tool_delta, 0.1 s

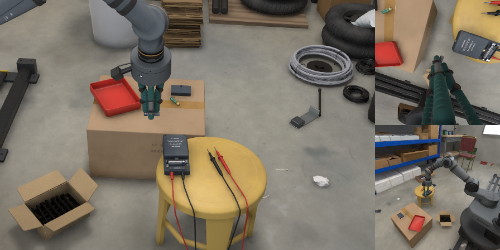R -52 887 1178, 0 98 18, 89 8 -45, 19. Base. Camera 1243, 3 62 78, 100 -5 0

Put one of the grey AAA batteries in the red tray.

R531457508499498500490
